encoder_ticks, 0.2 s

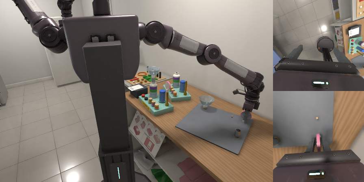R joints -16 70 -97 16 35 48 79, 16 -794 42, 0 0 -100, 66 -75 0, 24. L joints -30 146 44 94 -84 46 133, 483 251 507, 0 0 -100, 0 -100 0, 110. Torso joints 897. Base. Camera -729 -56 662, 89 -9 -44, -12 -99 -5
1863,2849,947,2231,2449,2592,2947,24,1708,3712,2552,3117,1093,2570,3556,110,897,0,0,2048

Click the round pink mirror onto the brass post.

1863,2848,950,2229,2446,2595,2944,24,1708,3712,2552,3117,1092,2570,3556,110,897,0,0,2048
